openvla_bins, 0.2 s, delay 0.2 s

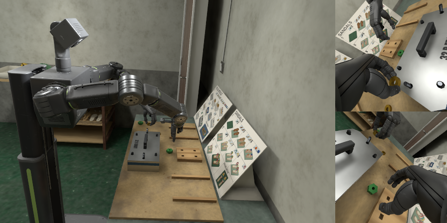R 31 135 1281, -6 93 36, -1 -36 93, 44, tips 13 11 104, 20 68 105, 6 68 105, -8 34 55, -18 33 50. L -107 66 1424, -6 93 36, -88 -22 43, 18, tips 12 -24 104, 20 -54 105, 6 -55 106, -8 -35 47, -18 -35 43. Base. Camera 714, 6 -93 -36

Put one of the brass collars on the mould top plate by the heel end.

128 128 128 128 128 128 140 128 128 128 128 128 128 128 128 128 128 128 128 128 128 128 123 134 126 130 129 127 11 128 128 128 128 128 128 128 128 128 128 128 128 128 128 128 128 128 128
